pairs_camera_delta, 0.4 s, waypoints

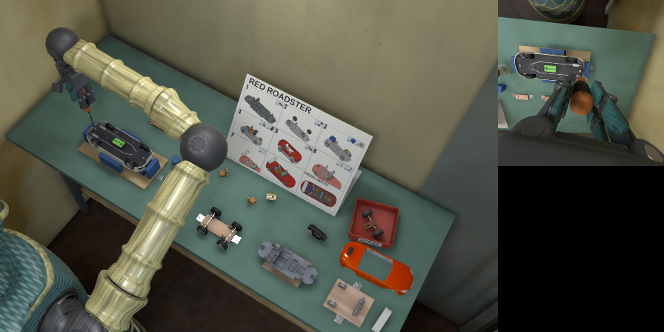R -495 -206 1662, -4 49 87, -72 -62 32, 28. Camera 2355, 1 -50 -87

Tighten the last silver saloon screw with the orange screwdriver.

position x=+0 y=+0 z=+0 rotation rx=+0.5 ry=-15.0 rz=-25.7 grip=-9
